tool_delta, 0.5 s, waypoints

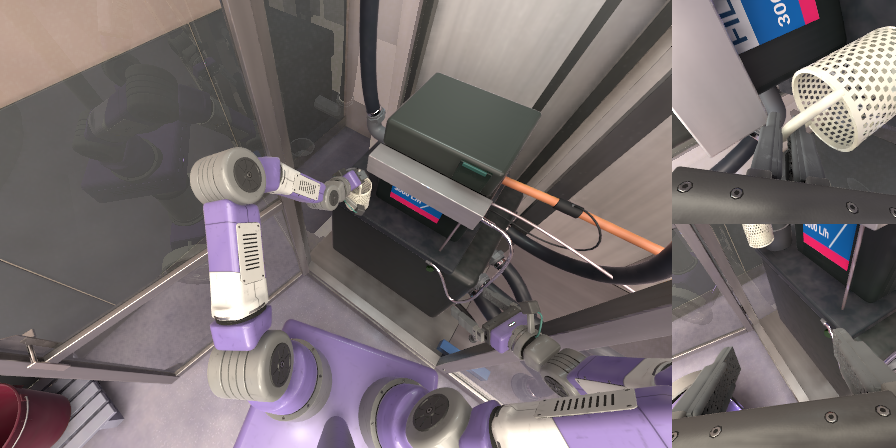R 342 701 192, -38 56 74, 89 1 46, 94. L 81 700 605, 52 46 72, -67 74 1, 11. Camera 916, 0 86 52, 100 0 0

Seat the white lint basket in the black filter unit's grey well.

R500500500 L411498581497495497490
